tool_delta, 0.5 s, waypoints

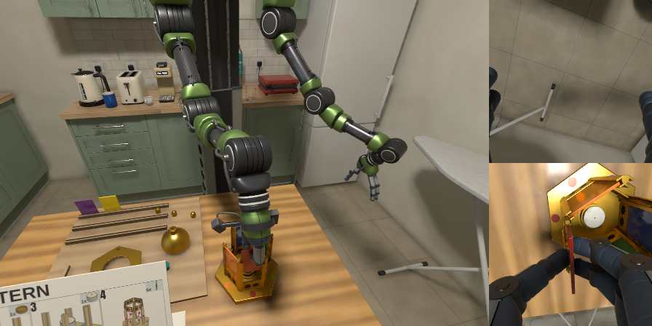R 25 457 331, 0 100 9, -23 -9 97, 0, tips 0 -8 145, 12 7 146, -12 6 147. L 520 645 808, 0 100 0, -45 0 89, 126, tips 0 75 145, 12 -74 147, -12 -74 147. Base. Camera 1484, 1 54 84, 100 -1 0

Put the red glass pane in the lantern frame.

R501496542501499500500t500513494i500489495m500486494 L501500499500500500500 B500500500
